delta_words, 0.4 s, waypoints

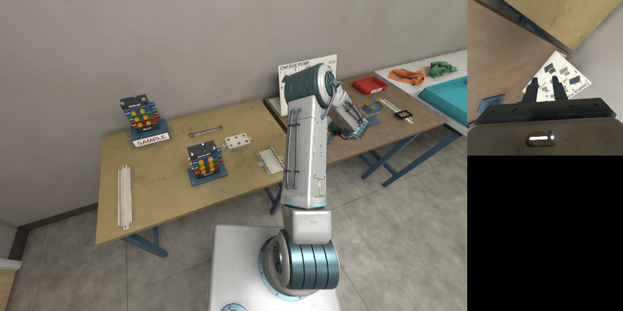R 416 614 648, -12 63 77, -82 -50 28, 29. Base. Camera 808, 0 80 60, 100 0 0

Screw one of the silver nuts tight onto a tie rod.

R left 1 away 2 tipaway 0 B608510608
